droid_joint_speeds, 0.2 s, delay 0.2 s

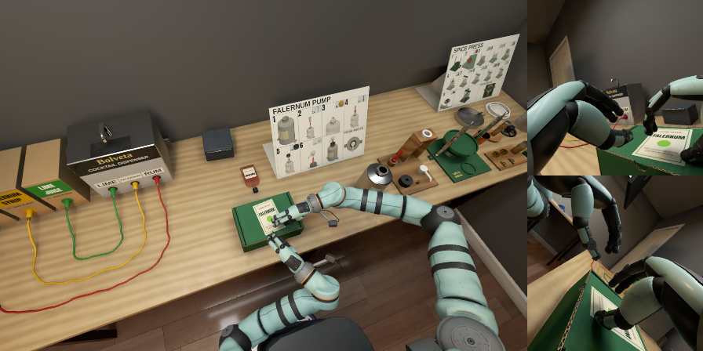R joints 70 53 -78 90 -26 41 74, 480 -35 989, 1 58 -81, 1 81 58, 38, tips 13 14 104, 18 65 106, 4 65 105. L joints 36 2 -64 107 -11 -144 156, 429 2 1026, 85 7 -51, -34 -68 -65, 22, tips 13 -22 105, 18 -57 105, 3 -56 105. Torso joints 290. Base. Camera 233 150 1797, 47 -20 -86, -32 -95 5

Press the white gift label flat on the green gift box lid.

[-0.15, -0.01, 0.14, -0.05, 0.06, 0.11, -0.19, 0.51, 0.000, 0.000, 0.000, 0.000, 0.000, 0.000, 0.000, 0.000, 0.000, 0.02, 0.74, 0.13, 0.69, 0.60, 0.43, -0.54, 0.72, 0.000, 0.000, 0.000, 0.000, 0.000, 0.000, 0.000, 0.000, 0.000, 0.001, 0.000, 0.000, 0.00]
